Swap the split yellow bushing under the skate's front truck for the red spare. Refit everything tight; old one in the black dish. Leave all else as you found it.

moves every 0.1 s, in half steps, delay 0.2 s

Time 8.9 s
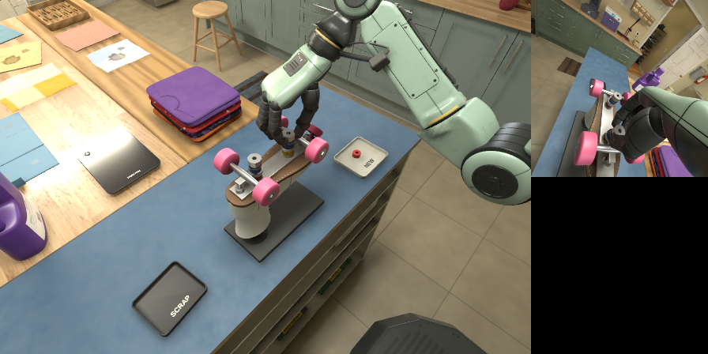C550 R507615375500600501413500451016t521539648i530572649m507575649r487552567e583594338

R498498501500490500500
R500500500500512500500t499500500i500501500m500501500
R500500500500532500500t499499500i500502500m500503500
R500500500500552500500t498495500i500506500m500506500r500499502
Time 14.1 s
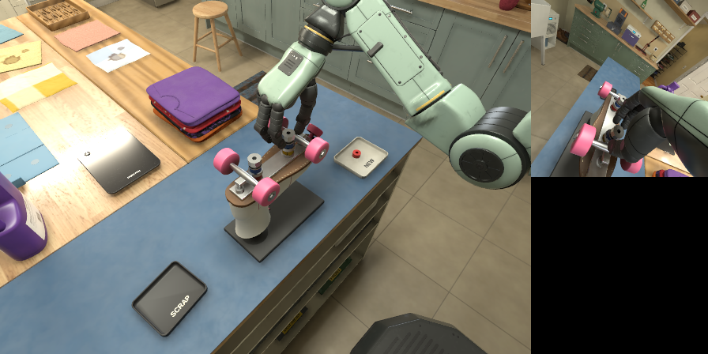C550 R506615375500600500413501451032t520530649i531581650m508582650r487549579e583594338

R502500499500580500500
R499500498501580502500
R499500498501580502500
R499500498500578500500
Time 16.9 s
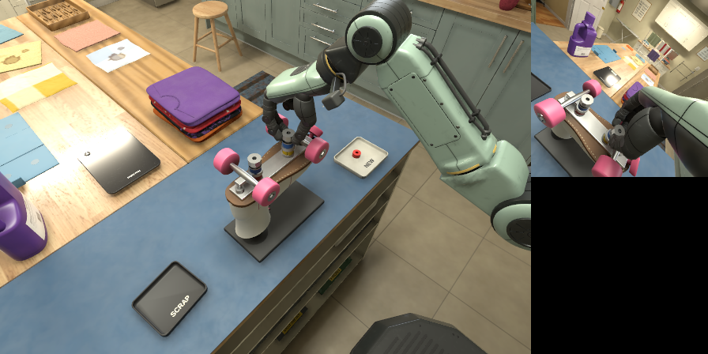C550 R506615374500600500413500549016t521538648i531573649m508574649r487549571e593603319

R500500503498420501500i498491497r500501498
R500500503498420501500r499502499
R498498501499418498500
R498498501499420498500t500515495i499493497m500493497
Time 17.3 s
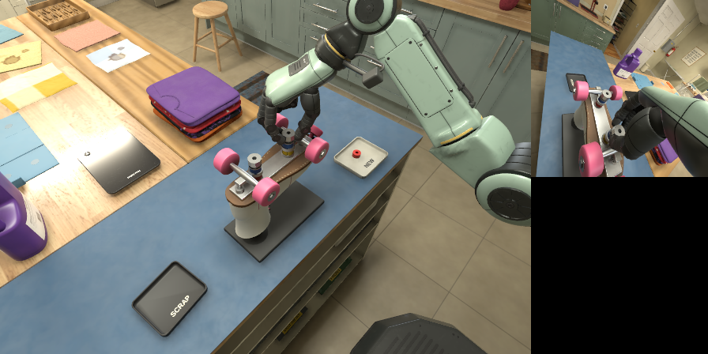C550 R507615374500600501401500483016t521538648i530573649m508574649r487551568e589599331

R498500501498436501500t500505498i500498499m500498499r501499500
R498498501498454501500t501500500i500501500m500501500
R500498500499476498500t499500500
R500498500499494498500t499500500i500501500m500501500
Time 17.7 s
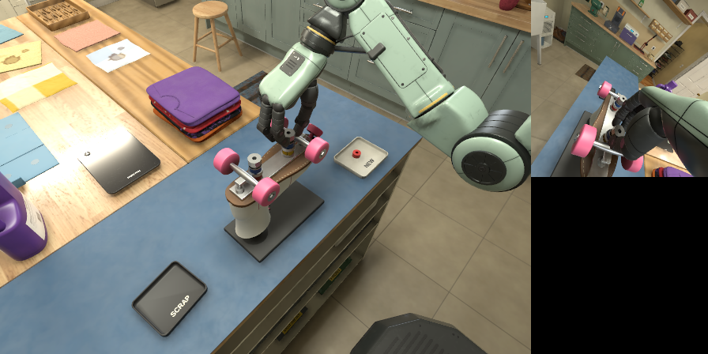C550 R506615375499600500421500439019t521536648i531574649m508575649r487551568e581592340

R500498500500516500500t499500500i500501500m500501500
R500500500500536500500t499498500i500503500m500503500
R500500500500556500500t499496499i500504500m500504500
R500500500500572500500
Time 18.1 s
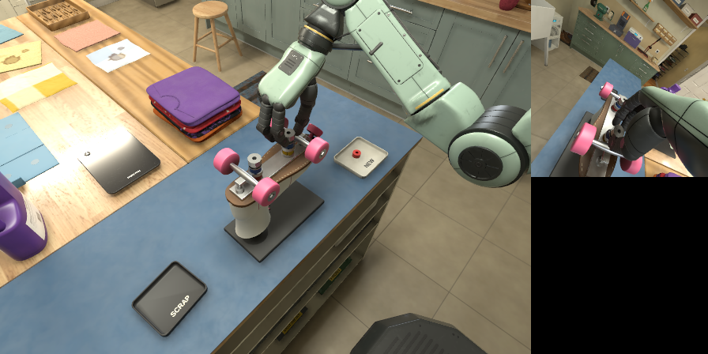C550 R506614375500600500415500447022t521535648i531576649m508577649r487551568e583594339

R502500499500580500500t500497500i500503500r500498505
R500500497500580500500t500499501i500502501m500502501r500499506
R499500498503580500500t499499501i500502501r499500508
R500500500503580500500r500499507
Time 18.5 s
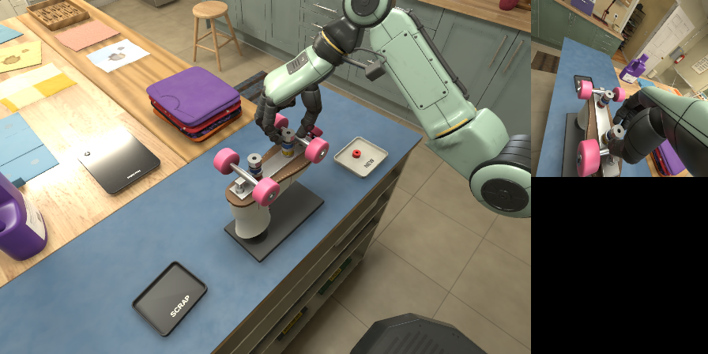C550 R506614375500600499400500503030t520531648i531580649m508580649r487549572e590600328

R500500500500578500500i500501500
R499500498500576500500r500499503
R499502498502576499500
R499500498502576499500
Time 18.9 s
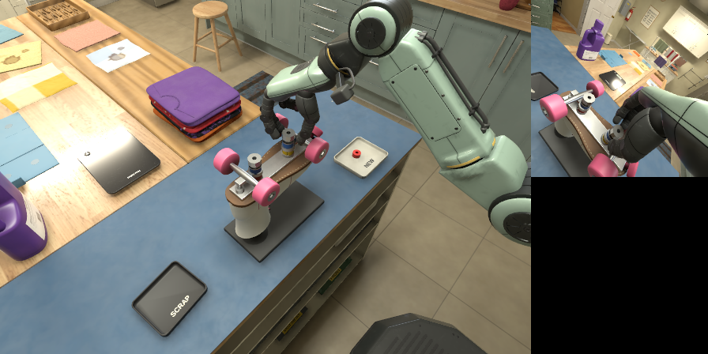C550 R506614375500600499420500560032t519530648i531581650m508581650r487548579e593603319

R499502498502578499500
R500500500502580499500
R500500500500580497500
R499500498500578497500i500499500m500499500
